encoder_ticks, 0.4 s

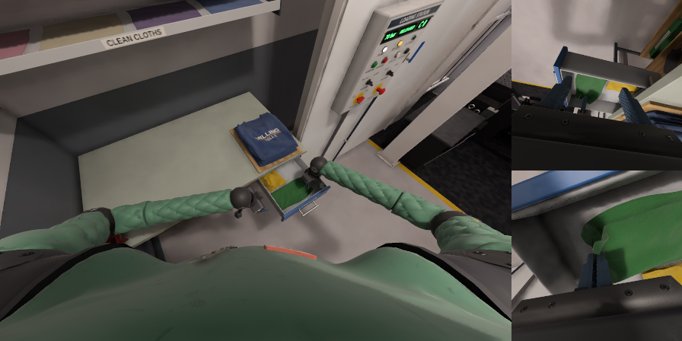R joints 23 48 -58 96 48 -70 14, 609 -314 733, 1 5 -100, -48 88 3, 3. L joints 26 38 -79 123 20 -62 24, 444 -30 856, 26 -43 -87, 85 53 0, 80. Torso joints 921. Base. Head 0 58. Camera 129 -2 1665, 52 0 -85, 0 -100 0
2311,2591,1384,3142,2591,1256,2205,3,2342,2481,1152,3447,2278,1342,2327,80,921,0,0,2048,2047,2708

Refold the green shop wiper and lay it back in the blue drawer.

2313,2600,1382,3192,2568,1223,2238,5,2342,2481,1152,3447,2278,1342,2327,80,921,0,0,2048,2046,2707
